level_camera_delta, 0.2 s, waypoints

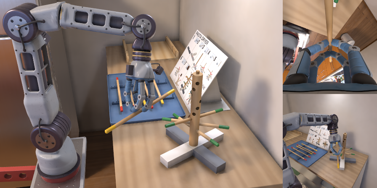R -30 481 789, -11 92 -37, 63 -22 -74, 4, tips 18 -9 145, 18 11 145, -18 6 145, -18 -4 145. Camera 722, -2 48 88, 100 4 0

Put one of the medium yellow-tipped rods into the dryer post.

R511492474505539501496t500522487i501468481m500467478r500533477
